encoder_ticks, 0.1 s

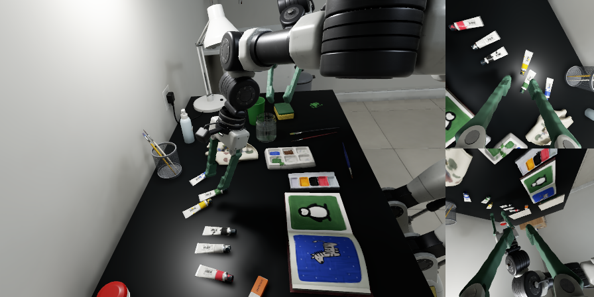R joints 88 28 -37 116 -77 -11 88, 563 -10 254, 21 79 -57, -94 33 11, 30. L joints 131 10 -111 73 -71 -5 18, 730 149 101, 29 11 -95, 69 -71 13, 42. Torso joints 354. Camera 597 687 582, 16 -80 -58, -99 -12 -11
3048,2368,1632,3368,1173,1926,3044,30,3541,2161,780,2873,1240,1991,2257,42,354

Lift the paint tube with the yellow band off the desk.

3047,2368,1632,3367,1173,1926,3044,30,3528,2100,724,2786,1260,1983,2162,42,354
